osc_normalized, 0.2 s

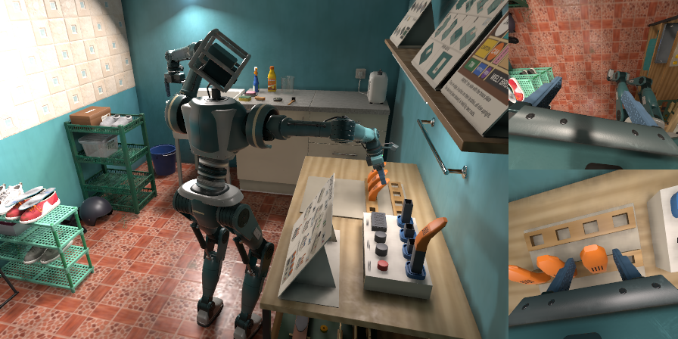R 341 -655 145, 10 -35 -93, -96 -27 0, 69. L 314 475 412, 0 0 -100, 0 -100 0, 110. Base. Camera -1168 -870 870, 78 46 -43, 49 -87 -3

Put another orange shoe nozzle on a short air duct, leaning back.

[0.000, -0.001, -0.107, 0.000, 0.000, -0.007, -0.25, 0.000, 0.000, 0.000, 0.000, 0.000, 0.000, -1.00, 0.000, 0.000, 0.000]
